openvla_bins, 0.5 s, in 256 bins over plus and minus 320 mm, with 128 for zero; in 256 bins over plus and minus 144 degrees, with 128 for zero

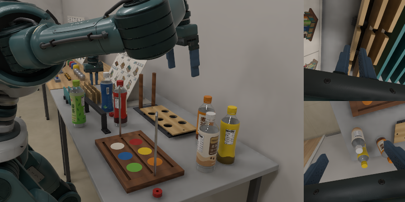R 88 -95 725, 14 91 40, -45 -30 84, 110. L -358 -113 1573, -3 94 33, -89 13 -45, 18. Base. Camera 1262, 2 -94 -33

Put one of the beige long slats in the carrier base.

128 128 128 128 128 128 255 128 138 131 128 128 128 41 128 128 128
